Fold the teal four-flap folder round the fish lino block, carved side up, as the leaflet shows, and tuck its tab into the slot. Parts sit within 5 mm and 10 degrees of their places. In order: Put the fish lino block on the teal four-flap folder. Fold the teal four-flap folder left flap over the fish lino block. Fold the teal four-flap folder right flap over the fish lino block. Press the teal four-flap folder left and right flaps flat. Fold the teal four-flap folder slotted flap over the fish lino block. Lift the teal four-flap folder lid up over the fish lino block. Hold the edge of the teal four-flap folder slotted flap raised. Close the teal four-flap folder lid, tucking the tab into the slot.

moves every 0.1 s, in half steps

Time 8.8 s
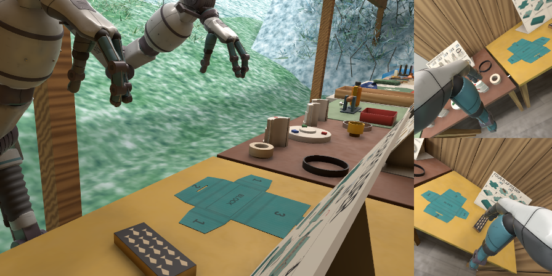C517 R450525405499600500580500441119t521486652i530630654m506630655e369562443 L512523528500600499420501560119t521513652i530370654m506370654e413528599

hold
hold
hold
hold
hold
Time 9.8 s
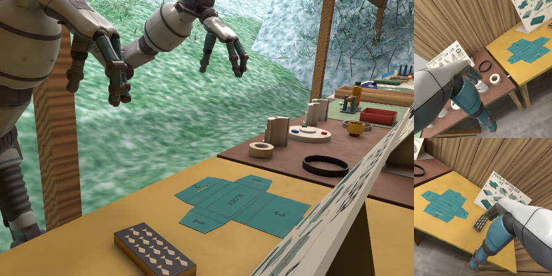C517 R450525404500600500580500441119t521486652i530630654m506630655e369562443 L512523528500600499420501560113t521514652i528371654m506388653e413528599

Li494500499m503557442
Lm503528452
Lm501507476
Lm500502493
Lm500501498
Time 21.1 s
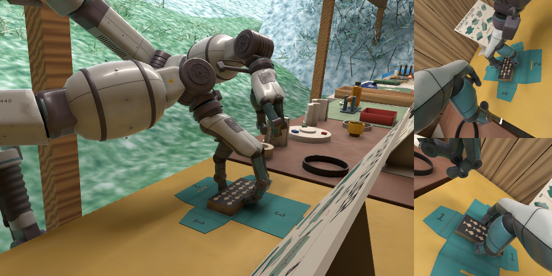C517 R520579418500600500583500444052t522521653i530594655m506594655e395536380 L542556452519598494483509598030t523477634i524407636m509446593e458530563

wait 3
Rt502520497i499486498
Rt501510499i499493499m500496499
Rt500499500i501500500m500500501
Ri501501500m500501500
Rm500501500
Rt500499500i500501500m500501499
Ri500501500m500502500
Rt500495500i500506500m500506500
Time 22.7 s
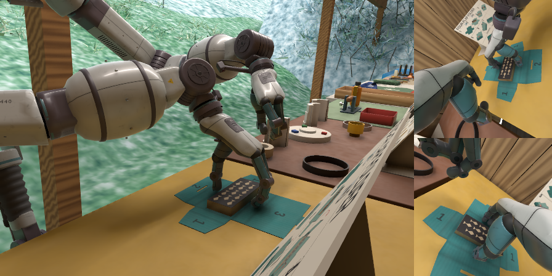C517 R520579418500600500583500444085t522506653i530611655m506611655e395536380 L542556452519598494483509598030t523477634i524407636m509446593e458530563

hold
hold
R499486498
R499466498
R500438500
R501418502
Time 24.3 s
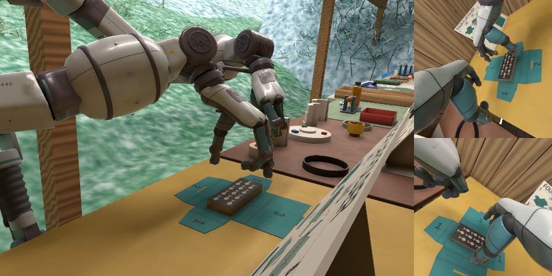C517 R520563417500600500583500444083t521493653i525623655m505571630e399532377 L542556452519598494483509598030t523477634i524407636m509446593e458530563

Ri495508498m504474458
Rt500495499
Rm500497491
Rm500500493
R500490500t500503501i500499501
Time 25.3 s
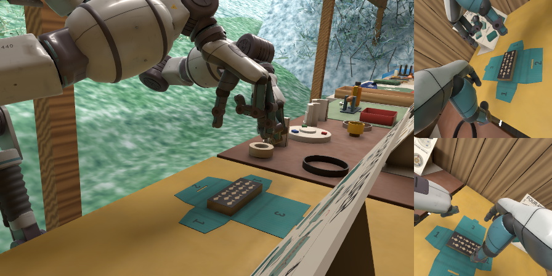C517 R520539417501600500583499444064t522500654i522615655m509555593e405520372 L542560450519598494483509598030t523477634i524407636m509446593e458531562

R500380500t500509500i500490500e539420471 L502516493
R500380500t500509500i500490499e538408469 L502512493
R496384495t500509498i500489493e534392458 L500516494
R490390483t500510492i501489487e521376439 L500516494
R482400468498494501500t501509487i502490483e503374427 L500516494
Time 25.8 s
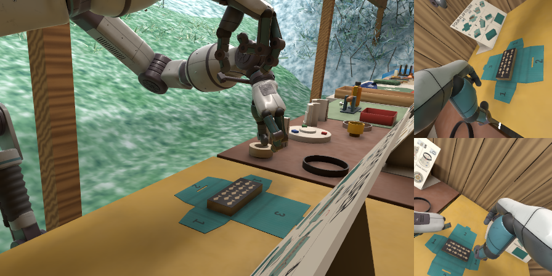C517 R519510416501600499583499444040t522515649i523597645m509555593e413496362 L542563449519598494483509598030t523477634i524407636m509446593e457533560

R478430461496480501500t502509484i501497492e483414430 L502514493
R478458461494468500500t501505492i500501500e468458439 L501514491
R477482459494462500500t501505495i501497497e458488441 L500516494
R476486456493460498500t501501497i501498497 L502512495
R470494451491460499500 L501514497
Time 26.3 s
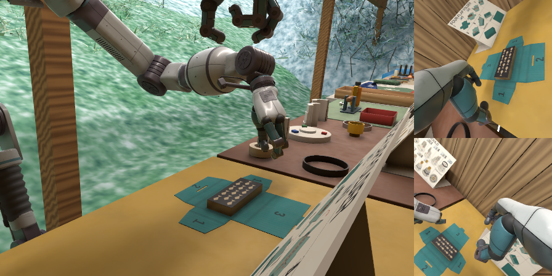C517 R513501405503600493595495470030t524523636i524592637m509555593e405484346 L543567447519598494483509598030t523477634i524407636m509446593e457534558

R469498448491460499500e441518447 L501512496
R469502448491460499500t500500499e439522449 L501510496
R469508449493460498500 L501512496
R472514453493460498500 L499512498
R476518457493462498500 L499510498
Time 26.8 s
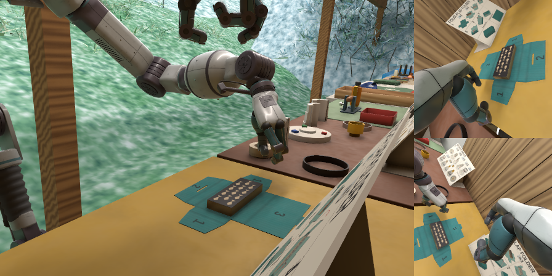C517 R506502392509599486600492506030t524523634i524593637m509555593e390487333 L543570446519598494483509598030t523477634i524407636m509446593e457535557

R479528465493468498500 L499510498
R480538469496476499500 L499510498
R484546474498488501500 L501508497
R488550479 L501508497
R493556487 L501508497
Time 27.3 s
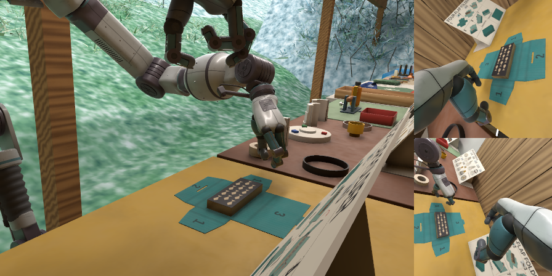C517 R502513386512598485598492520030t524523634i524593637m509555593e379492327 L543572446519598494483509598030t523477634i524407636m509446593e456536557

R495558493e480524499 L502508499
R499558498 L502508499
R499556498 L500508500
R498558501 L499510498
R500558500 L499508498
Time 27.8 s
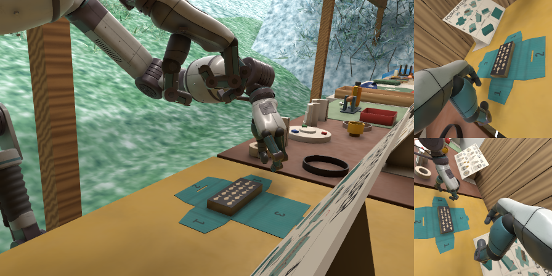C517 R501527385511598485598492520030t524523634i524593637m509555593e375499328 L543574445519598494483509598030t523477634i524407636m509446593e456537556

R502556499 L502508499
R500558500 L500508500
R500558500 L500508500
R498558501e487524505 L500506500
R500558500e489522504 L500508500
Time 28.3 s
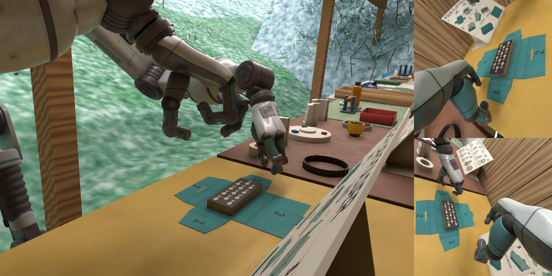C517 R501542385511598485598492520030t524523634i524593637m509555593e373507330 L543576445519598494483509598030t523477634i524407636m509446593e455537556

R500556500 L499508498
R500560500 L499510498
R500558500 L502508499
R500558500 L500508500
R501558502 L500508500
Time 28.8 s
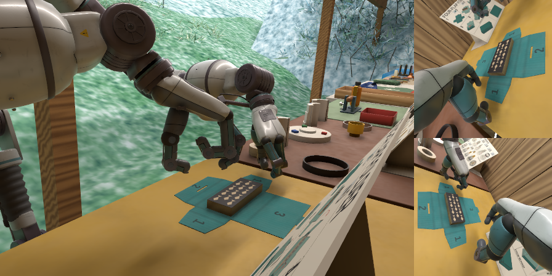C517 R501556385511598485598492520030t524523634i524593637m509555593e370513332 L543578445519598494483509598030t523477634i524407636m509446593e455538555

R500556500 L499508498
R500556500 L500508500
R500556500e490518508 L500508500
R500560500 L500508500
R500558500 L500508500
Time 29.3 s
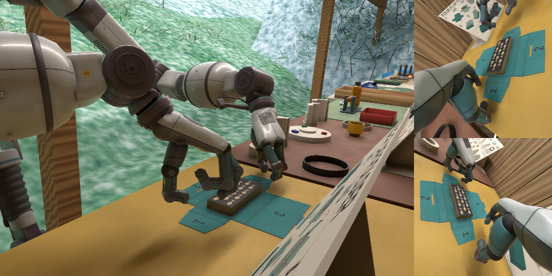C517 R501571385511598485598492519030t524523634i524593637m509555593e368519335 L543580445519598494483509598030t523477634i524407636m509446593e454538555

R500558500 L500510500
R498558501 L500510500
R500552500 L499508498
R500532500
hold
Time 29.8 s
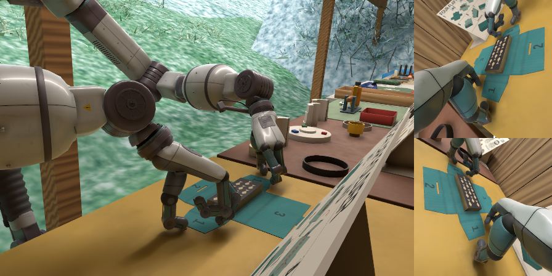C517 R501583385511598485598492519030t524523634i524593637m509555593e367525338 L543582445519598494483509598030t523477634i524407636m509446593e454539555

R500500500
R498500501500498500500
hold
hold
hold
R500502500 L500502500
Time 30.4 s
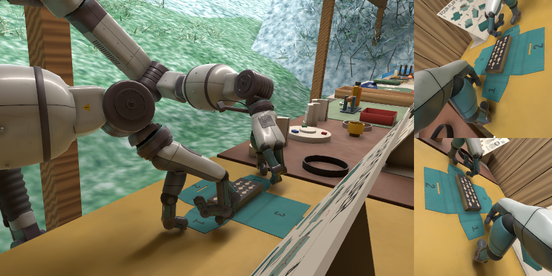C517 R501582385511598485598492520030t524523634i524593637m509555593e366524338 L543582445519598494483509598030t523477634i524407636m509446593e454539555

R500504500 L500504500
R500506500 L500506500
R500506500 L500506500
R500506500 L500506500
R500506500
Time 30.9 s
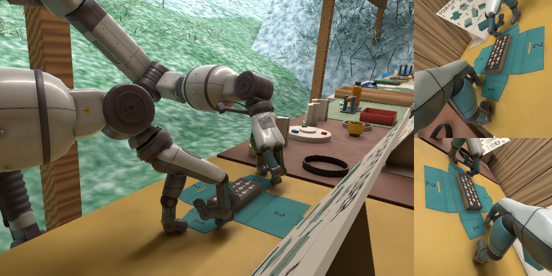C517 R501584385511598485598492520030t524523634i524593637m509555593e366525339 L543583445519598494483509598030t523476634i524407636m509446593e454539554

R502506499 L500506500t501501501
R502506499
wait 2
Rt500499501
R503504503 L499504498t502501502
R504502505 L497502497t502502502
R506502506t500499502 L495502493
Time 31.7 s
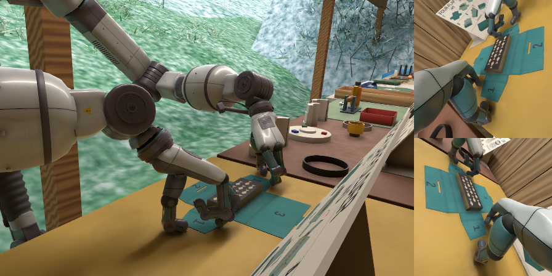C517 R501584385511598485598492520030t523523634i524593637m509555593e367525339 L543583445519598495483509598030t523477635i524407636m509446593e454539554

R507502508 L495504493
L495504493
R504504505 L498506494
R503504503 L498506494
R504506505
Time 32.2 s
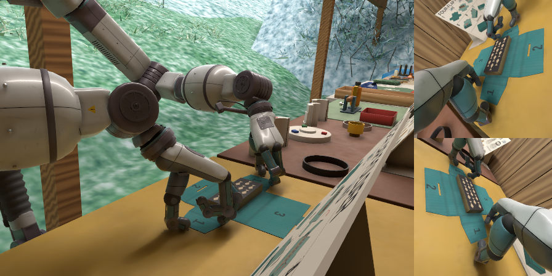C517 R502584387511598485598492520031t523523635i524593637m509555593e368525340 L542582443519598495483509598031t524478635i524407636m509446593e454539554

R501502497t502499500 L503502501
R499504496 L503504501t502500501
L503504501
R500502500 Lt501500500
hold
hold
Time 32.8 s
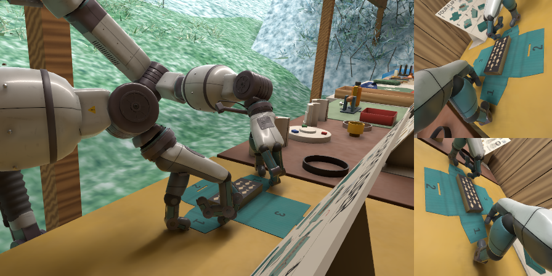C517 R502584387511598485598492520031t524523635i524593637m509555593e368525340 L542583443519598494483509598030t525477635i524407636m509446593e454539554

L500502500
R500498500 L500498500t500501500
R496498495 L504498505
R494498489 L508498512t499500500
R494504489t500501500 L506504511
R497506497 L501506504
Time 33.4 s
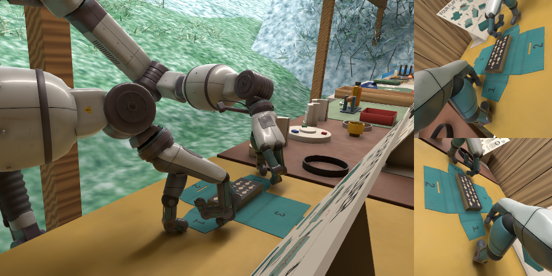C517 R501584385512598485598492520031t525523635i524593637m509555593e367525339 L543583445519598494483509598030t524477635i524407636m509446593e454539555

R505506507 L495508493
R509504514t499500500 L491504486
R508498512 L492498488
R504492505 L495492493
R503480503 L499480496
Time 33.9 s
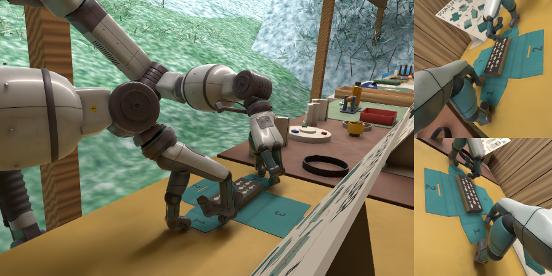C517 R503583387511598485598492520031t523523635i524593637m509555593e368526340 L542582443519598494483509598030t524477635i524407636m509446593e454539554

R505470507 L498470494
R508462512 L494462489
R510462516t502500499 L490462484
R508474512 L492476488
R505490507
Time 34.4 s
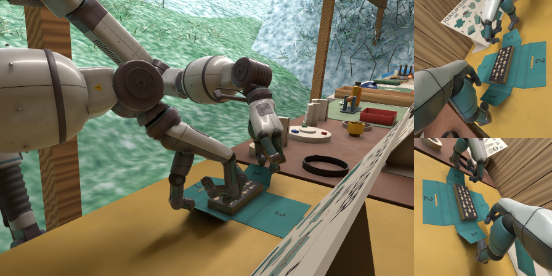C517 R504575389511598485598492521031t523522634i524593637m509555593e371523340 L540574441519598494483509598031t523478635i524407636m509446593e456538554

Rt502501500 L499502498t501499499
L499500498
Lt502499499
hold
Lt502499500
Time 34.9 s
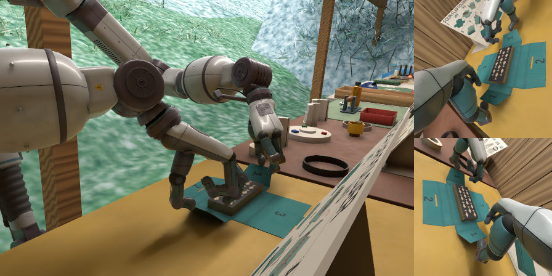C517 R504575389511598485598492521030t524523634i524593637m509555593e371523340 L540574441519598494484509598030t524477634i524407636m509446593e456538554

hold
hold
hold
R514484514500502500500 L493484486t501500500
R525468527501504497500e530490513 L484470472498500501500t501501501
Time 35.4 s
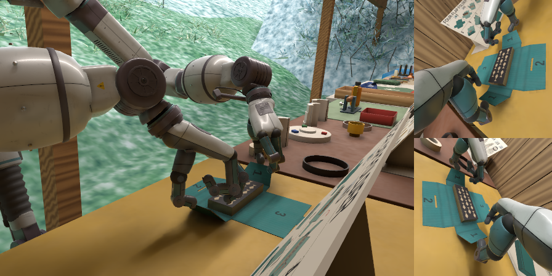C517 R506573391511598485598492520030t524523634i524593637m509555593e372523340 L539572439519598494484509598029t525476634i524407636m509446593e456538554

R532458535512508492500t501500500 L481462464489494506500t500501501
R527468533520512484500 L480470467479488514500
R524482536527516480500 L477480466473484518500
R524486536526518478500 L475488464471484519500
R524498532525518476500 L477498466470482517500t499500499
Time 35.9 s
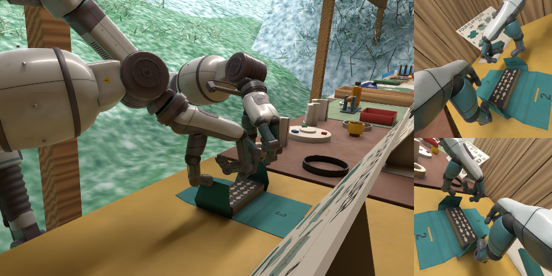C517 R513566401524597501597476505030t525523635i524593637m509555593e373529346 L533566429508597477471525592030t525477635i524407636m509446593e453542550

R521506529525518476500t499500500 L481506471469480515500
R514516522525520474500 L484516478469480513500
R510520517523520475500t499499500 L486522484470480511500
R507526513513514483500 L490526489479486507500
R507528508504506494500e492524524 L492528490492494503500e474522486
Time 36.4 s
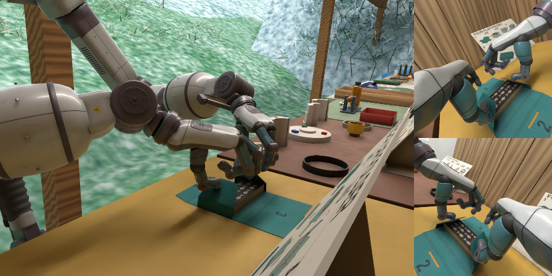C517 R517570406541590513591461486031t524523634i524593637m509555593e365544358 L529569424503590456455540580030t524477634i524407636m509446593e440553548

R508530504497500510500e518492502 L500530494511500500500
R506534498493498522500e537472491 L501536496526504501500t500500501
R505530496489498529500 L505528496532504501500
R502524495489496529500t500500501 L506522500530504502500
R498514494494498519500 L506516506520502501500
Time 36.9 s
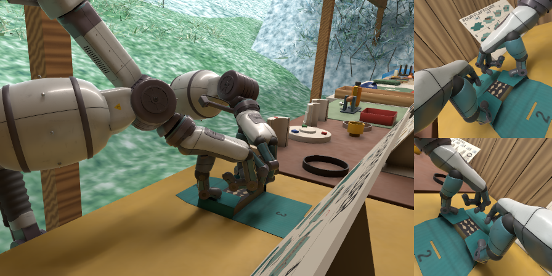C517 R517577406523597507597478490030t524523634i524593637m509555593e373539357 L530576424501597476457522587029t525476634i524407636m509446593e446550544

R492508490t499500501 L508512512
R492506490499500503500 Lt499502501
L504508505
Rt499496501 Lt500504502
Lt500504502
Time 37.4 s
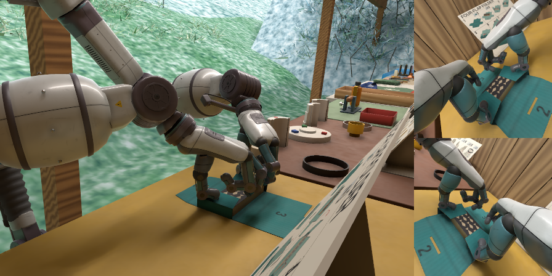C517 R516577404521598507597480490029t524525634i524593637m509555593e374537356 L531576425501598478457520588029t523476634i524407636m509446593e447549544

Rt499496501 Lt500504502
hold
hold
hold
Rt501497502 Lt502503501
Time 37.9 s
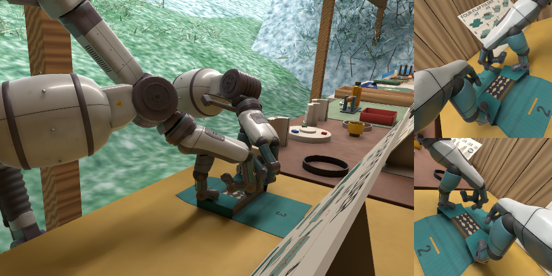C517 R516577404521598507598480490030t523524634i524593637m509555593e374537356 L531576425501598478457520588030t523477634i524407636m509446593e448549544

R502502499 L500506500
R499468498501496502500 L502480499501512497500
R494426500502490506500t501497501e516460467 L503448501503526497500t502504502
R474414522500486506500e513456464 L502424499505534496500
R445442554499484509500t501501499 L494430496505538496500t500499500
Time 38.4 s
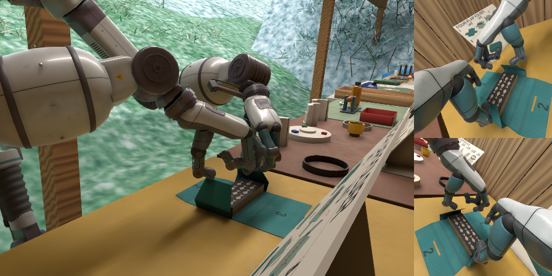C517 R513565407517598508599484497033t524521636i524593637m509555593e376531351 L531566425500598481473518595033t525480636i524407636m509446593e454544545

R425478580500484511500t500502499 L488450491506540498500t499497499
R422490585501486510500 L490462491506538498500
R437518586501488510500e492518513 L489470487508538497500
R458550583501490508500e498524524 L488476483508538497500
R484570569502492506500 L485480482508538499500
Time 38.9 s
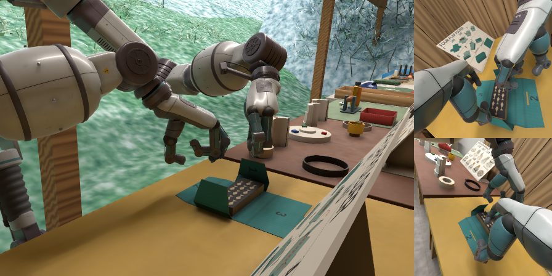C517 R497569428509599509599491508031t524523635i524593637m509555593e374535353 L528558423499599488506512599030t524477635i524407636m509446593e465536540

R505578549 L484484480508538499500
R513554525 L484488480508538497500
R506526511500500500500 L484492480508538497500
L486498484508538497500
L488498483508536497500
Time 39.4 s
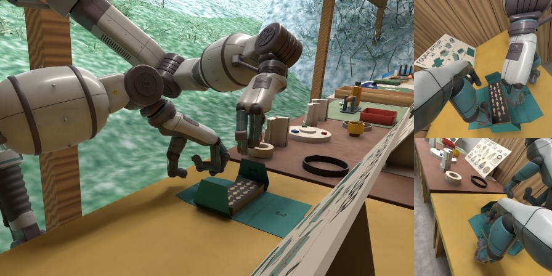C517 R498578433508599509599492509031t524523635i524593637m509555593e375539359 L524556419499600495539505592030t524477635i524407636m509446593e472530530

L487502481508536497500
R500500500 L487504481508536499500
L491504486506526500500
hold
L500500500502502499500
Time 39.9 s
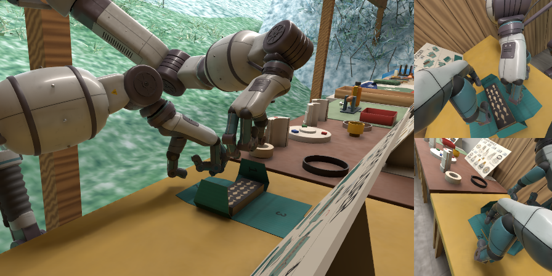C517 R498578432508599510599492508031t524523635i524593637m509555593e375539359 L522556415500600499557501582030t524477635i524407636m509446593e476527522

hold
L500500500
Lt500501500i500498501
Lt500510508i499486504m499496510
Lt500530514i501462504m498474536
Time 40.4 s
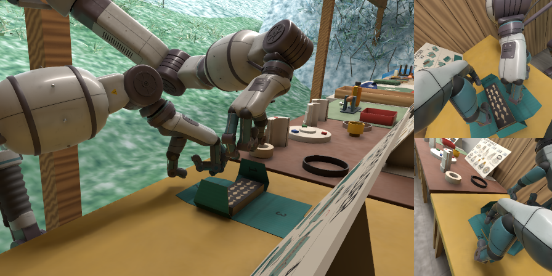C517 R498578432508599510599491508031t524523635i524593637m509555593e375539359 L522556415500600500557500582040t524482639i523399639m508444599e476527521

Lt499549508i504451500m497429546
Lt495555489i506455492m498406528
Lt495539483i505471490m499420504
Lt498520486i503483492m500457491
Lt501510491m500484493
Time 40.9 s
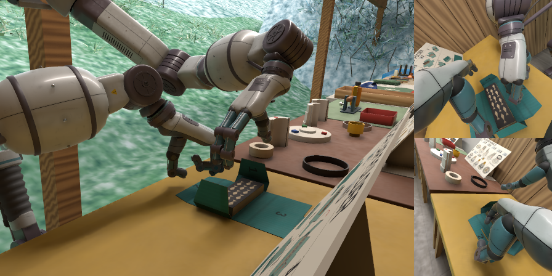C517 R498578432508599510599491508031t524523635i524593637m509555593e375539359 L522556416500600500557500582119t519543633i530342632m505343634e476527521

hold
Lt501501498
L500506500
R500502500 L501538497
R500506500 L503572497t500498501i500502502m500501502
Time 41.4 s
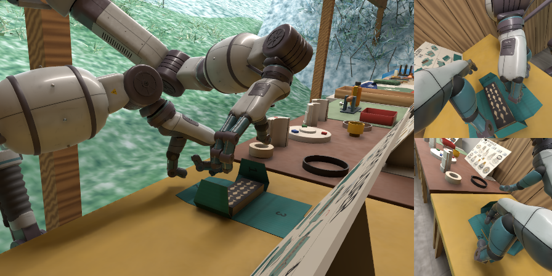C517 R498578433508599510599491508031t524523635i524593637m509555593e375539359 L522561415500600500557500582119t521544630i530340631m505340631e476528521

R502508499 L503578497t500494504i500506505m500505505
R502506499 L504554499t500492508i500509508m500508508
R502504499 L500524500t500489510i500511510m500510510
R500506500 L498506501t500489510i500511510m500511510
R500506500 L500494500t500490507i500512509m500512509
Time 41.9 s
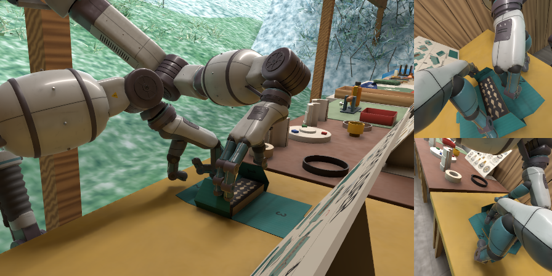C517 R499580432508599510599492508031t524523635i524593637m509555593e374540359 L522570415500600500557500582119t521531642i530353643m505352644e473531520

R500506500 L500492500t501493504i500512508m500512508
R500508500 L500492500t500495502i500512507m500511507
R500506500 L500492500t500497502i500511507m500511507
R500504500 L500492500t500497502i500511506m500511505
R500504500 L500494500t500496503i500512504m500512503
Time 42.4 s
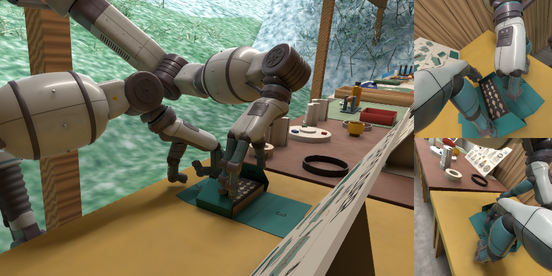C517 R499581432508599510599492508031t524523635i524593637m509555593e374540359 L522568415500600500557500582119t521523647i530370654m506370654e474531521

R500506500 L500494500t500493504i500512502m500512501
R500506500 L500496500t500491505i500510500m500511500
L500496500t500489505m500511500
R500504500 L500496500t500488504i500506499m500511500
R499504498 Lt500488502i500508500m500511500
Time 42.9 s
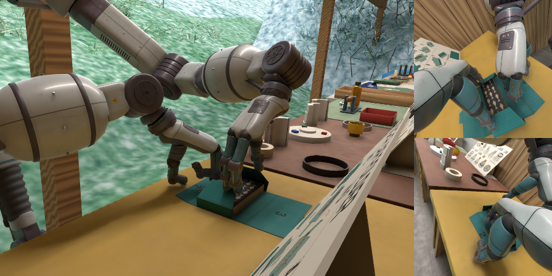C517 R499582432508599510599491508031t524523635i524593637m509555593e374540360 L522567415500600500557500582102t521509653i530385655m506388655e474530521

R499504498 Lt500489501i500510500m500505500
L500500500t500490500i500504500m500505500
R500502500 L500498500t500490500i500504500
L500500500t500490500
L500502500t500498500i501500500
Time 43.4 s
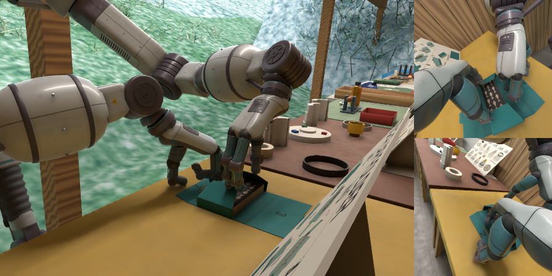C517 R499583432508599510599491508031t524523635i524593637m509555593e374541360 L522567415500600500557500582079t521494654i529394655m506394655e474530521

L500504500t500499500i500503500m500503499
L500506500t500498500i500505500
L500508500t500496500i500506500
L500510500t500495500m500502500
L500510500t500494500i500503500
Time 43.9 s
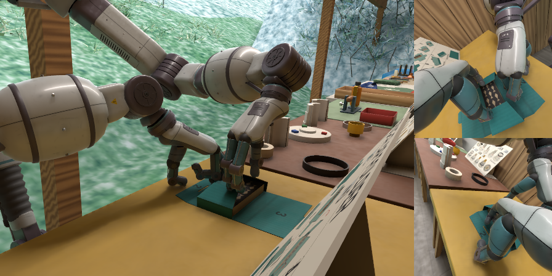C517 R499583432508599510599491508031t524523635i524593637m509555593e374541360 L522569415500600500557500582072t521490654i530399655m506397654e474531520

L500512500t500493500i500503500
L500514500t500496500i500501500
L500514500i500499500m500499500
L500512500i500497500
L500510500t500502500i500497500m500498501
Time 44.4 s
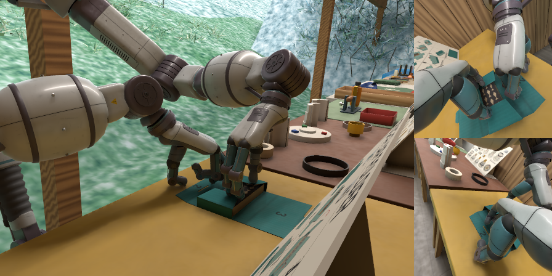C517 R499583432508599510599491508031t524523635i524593637m509555593e374541360 L522572415500600500557500582067t521485654i530399655m506397654e473531520

Li500497500
Lt500503500m500499500
hold
Li500499500
Lt500502500m500499500
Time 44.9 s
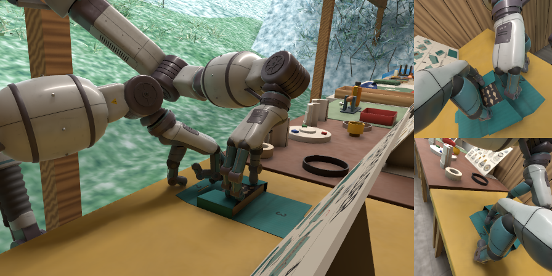C517 R499583432508599510599491508031t524523635i524593637m509555593e374541360 L522572415500600500557500582071t521488654i530397655m506396654e473532520

hold
Li500499500
hold
R500504500 L500504500t500500499
R500506500 Lt500498500i500501500
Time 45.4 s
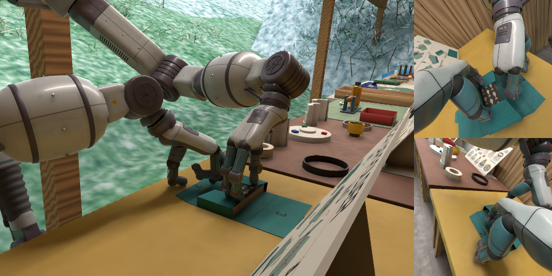C517 R499583432508599510599491508031t524523635i524593637m509555593e374541360 L522572415500600500557500582072t521489653i530396655m506396654e473532520

R500508500 L500506500m500501500
R502506499 Lt500499500
R502508499 L500504500m501500500
Lt500501500m500499500
Li500499500
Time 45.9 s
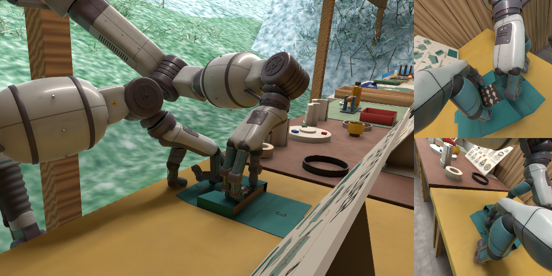C517 R499584432508599510599492508030t524523634i524593637m509555593e373541360 L522573415500600499557500582071t521488653i530397655m506396654e473532520

Lt500501500
Lt500501500
hold
hold
L500506500t500501500
R504506499
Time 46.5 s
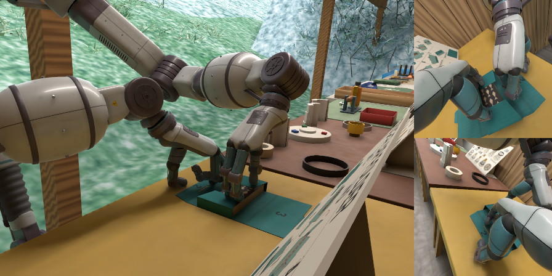C517 R499584432507599510599492508030t524523634i524593637m509555593e374541360 L522573415500600499557501582072t521489653i530397655m506395654e473532520

R509504495
R511504494
R509504495 L502506499
R507504495
hold
